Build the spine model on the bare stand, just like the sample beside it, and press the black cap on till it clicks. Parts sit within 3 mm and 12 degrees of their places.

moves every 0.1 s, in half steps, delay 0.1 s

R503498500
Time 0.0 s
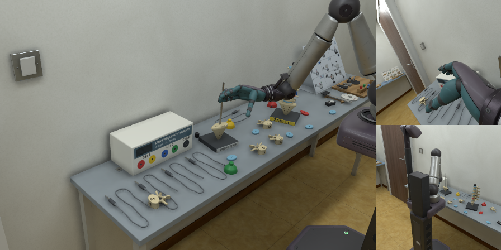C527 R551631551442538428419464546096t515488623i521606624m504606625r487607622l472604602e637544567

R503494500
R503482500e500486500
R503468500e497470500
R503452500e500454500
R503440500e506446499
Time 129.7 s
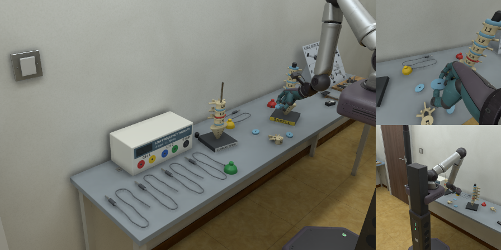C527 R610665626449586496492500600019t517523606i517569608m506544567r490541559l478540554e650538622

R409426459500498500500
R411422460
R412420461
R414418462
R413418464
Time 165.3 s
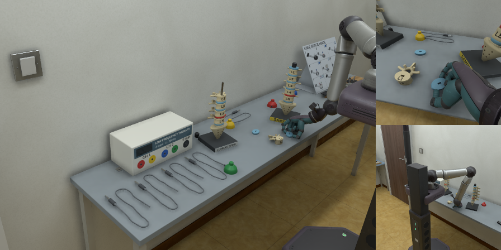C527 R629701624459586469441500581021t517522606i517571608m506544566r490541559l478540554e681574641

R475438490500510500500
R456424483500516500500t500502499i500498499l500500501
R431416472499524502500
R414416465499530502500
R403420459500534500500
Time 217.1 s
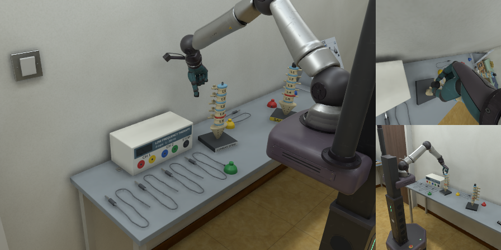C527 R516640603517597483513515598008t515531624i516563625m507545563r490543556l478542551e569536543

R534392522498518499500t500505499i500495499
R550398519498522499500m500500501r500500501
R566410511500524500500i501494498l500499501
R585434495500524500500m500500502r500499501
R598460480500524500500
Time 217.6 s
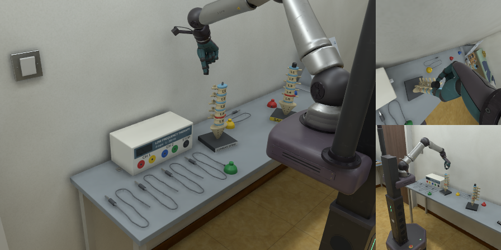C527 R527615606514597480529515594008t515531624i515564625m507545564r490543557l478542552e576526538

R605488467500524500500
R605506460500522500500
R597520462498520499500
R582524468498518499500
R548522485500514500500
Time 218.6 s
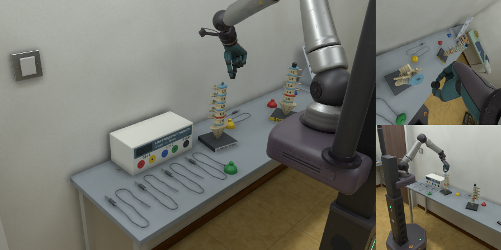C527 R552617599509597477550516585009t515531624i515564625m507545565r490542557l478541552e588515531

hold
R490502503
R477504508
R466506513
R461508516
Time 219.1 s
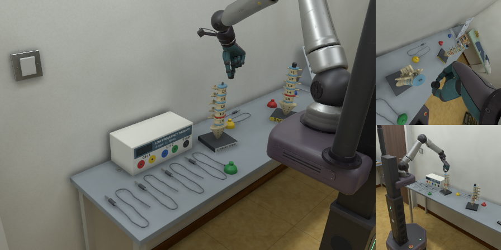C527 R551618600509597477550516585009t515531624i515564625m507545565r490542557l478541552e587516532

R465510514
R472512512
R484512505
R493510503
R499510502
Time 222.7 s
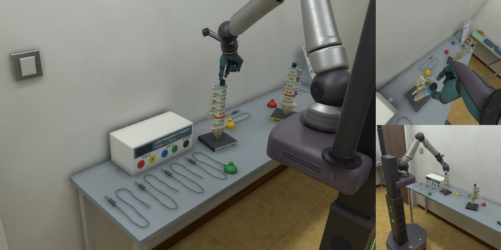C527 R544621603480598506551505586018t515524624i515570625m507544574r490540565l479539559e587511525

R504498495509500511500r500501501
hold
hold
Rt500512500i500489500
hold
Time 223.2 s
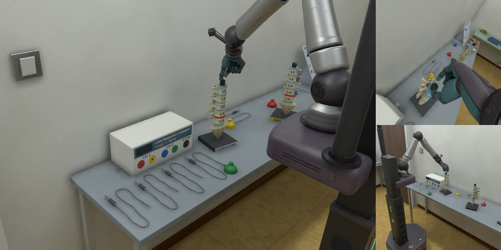C527 R544621602472595513551503586017t515524624i515569625m506543574r490540566l479539559e587509522

Rt500509500i500491500
Rt501509497i501491497m500500499r500500499
Rt500502500i500498500m500501500r500499500
Rt501509497i502490497m500500499r500500499l500500499
Rt502518493i503482493m500500497r500500497l500500497
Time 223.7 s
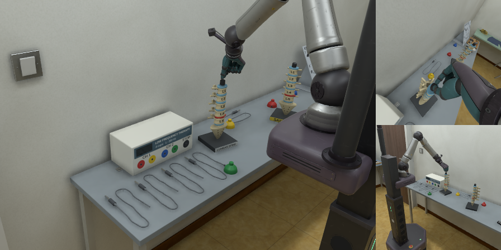C527 R544621602472595513551503586000t515538623i516556624m506543574r490540566l479539559e587509522

Rt500498501i500502501m500500501r500501500l500500501
Rt500498501i500503501m500500499r500500499l500500499
Rt500495502i499506502m500500502r500500502l500500502
R503504500t500497501
R501510498
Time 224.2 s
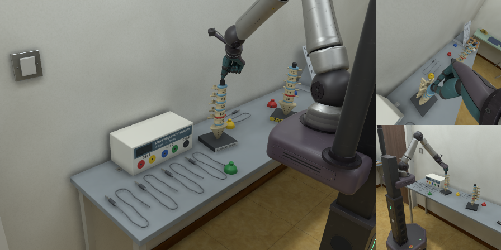C527 R544621602472595513551503586000t515539624i517555625m506543573r490540565l479539558e587509522

R501514498
R501516498
R501514498
R502516497
R501520498
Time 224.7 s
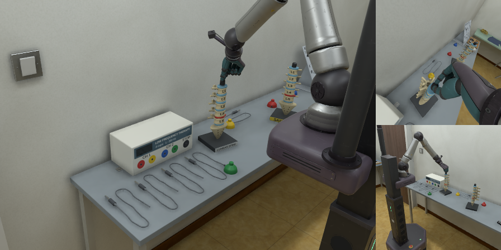C527 R544623603472595514551503586000t515536624i516557625m506543574r490540566l478539560e586510523

R501522498e483508507
R501526498e483510507
R501526498t499501500
R501528498
R500530497t498501500
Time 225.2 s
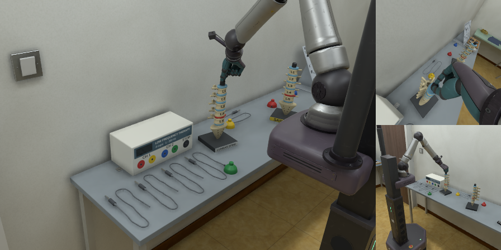C527 R544624603471595514551502586000t516535624i516557625m506543574r490540566l478539560e584511523

R500532497t498502500
Rt497502500i499502501
hold
hold
R500524497t497503500
R500518497t497503499i499502501
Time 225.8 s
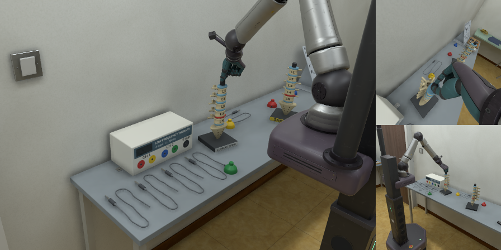C527 R544624603471595515551502586000t516535625i516557625m506543574r490540566l478539560e584511523

R501512498
R501506498t497502499
R501502498
R501498498t497497499i498507500
R501496498t497487500i498516500
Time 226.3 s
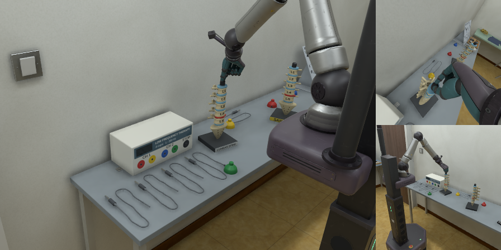C527 R544623602472595514551503586000t514536624i516558626m506543574r490540566l478539560e585510523

R503492500t498485500i498517499
Rt501490500i499510499
R504494498t503497500i501501499
R504502498506502505500i501497500
R502508497510502510500
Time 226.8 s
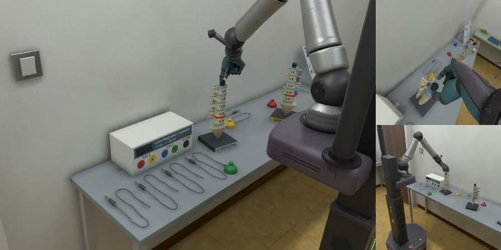C527 R544622602472595514551503586020t514523624i515573625m506543574r490540566l478539560e585510522

R502516497514500515500i500498500
R502520497513500517500
R504524495509500511500
R502522497505500506500
R500514497
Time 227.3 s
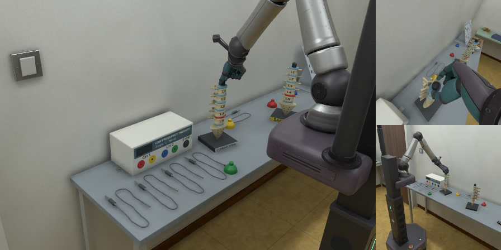C527 R544626602463590522551500586019t515523624i515571625m506543574r490540566l478539560e581511521

R501506498
hold
Rt500505500i500495500
Rt500511500i500489500
Rt500511500i500489500
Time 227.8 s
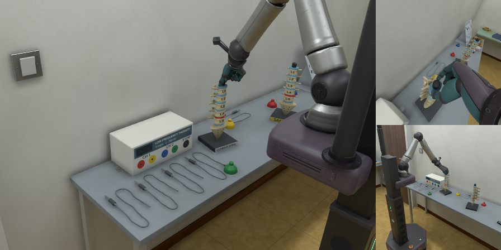C527 R544628602463590522551500586015t515526624i515569625m506543574r490540566l478539560e580511522

Rt500501500i500499500
Rt500499499i500501499m500500499r500500499l500500499
hold
Rt501503500i500497500
Rm500500499r500500499
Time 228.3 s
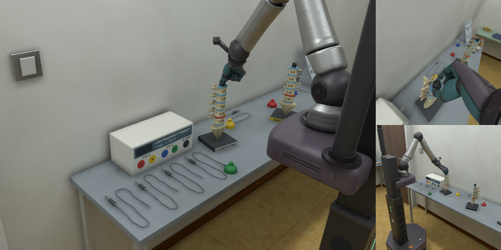C527 R544628602463590522551500586010t515530624i515565625m506543573r490540565l478539559e580511522

hold
hold
hold
Rt500502499
hold
hold
R503500500
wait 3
R503498500
R501494498
R501492498
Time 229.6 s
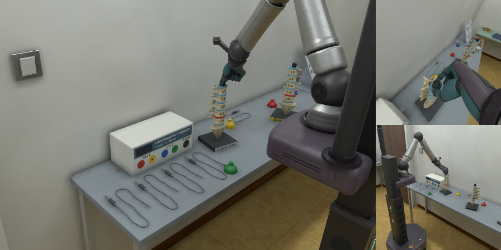C527 R544628602463590522551500586008t515530624i515564626m506543572r490540565l478539559e580511522

R501490498
R503488500
hold
hold
hold
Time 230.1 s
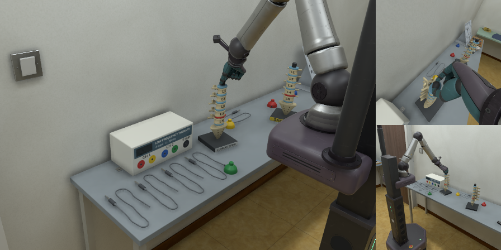C527 R544626602463590522551500586009t514530624i515564626m506543572r490540565l478539559e581511521

hold
Rt500501500i500499500
Rt500501500i500501500
Rt500498500i500502500
Rt500496500i500504500
Rt501493500i500507500
Rt501495500i500505500m500500501r500500501l500500501
hold
Rm500500502
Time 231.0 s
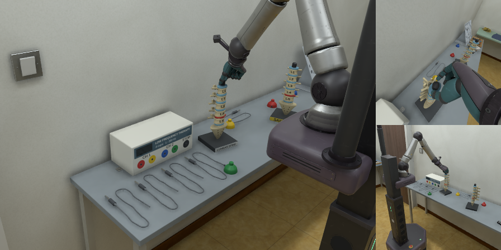C527 R544626602463590522551500586019t515523625i515571626m506543573r490540565l478539559e581511521

Rm500500501l501500500
hold
R501494498
R502488497
R506476495t500490500i499510499
R514466491t500478500i499522499
R529454484t500478500i500522500
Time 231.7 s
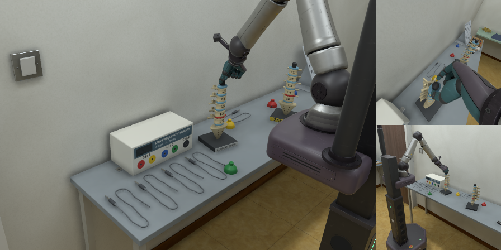C527 R544625602463590522551500586019t515523625i515571626m506543574r490540566l479539559e582510520

R543448474i500514500
R560442465
R572440458
R577442455
R573448457
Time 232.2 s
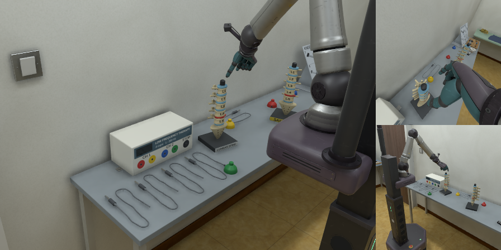C527 R553614597463590522551500586054t515500625i515594626m506543574r490540566l479539559e591502508

R561458463
R548470471
R531482481
R517490490
hold
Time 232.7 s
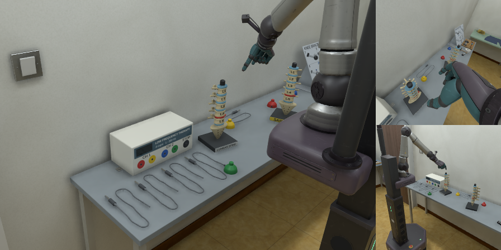C527 R567604589462590522551500586054t515499625i515594626m506543574r490540566l479539559e600498493

hold
hold
hold
hold
hold
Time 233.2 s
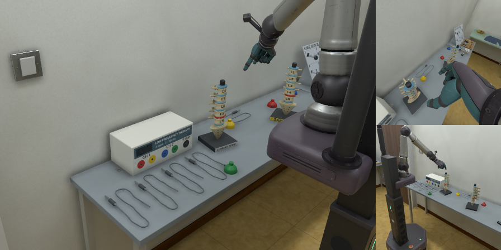C527 R568603588463590522551500586054t515499625i515594626m506543574r490540566l479539559e600497493

hold
hold
hold
hold
hold
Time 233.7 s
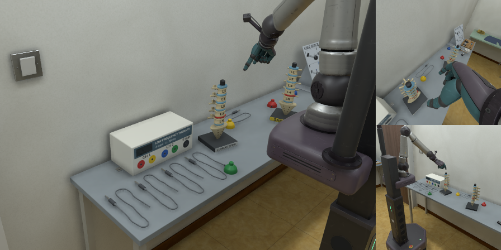C527 R568603588463590522551500586054t515499625i515594626m506543574r490540566l479539559e600497493

done
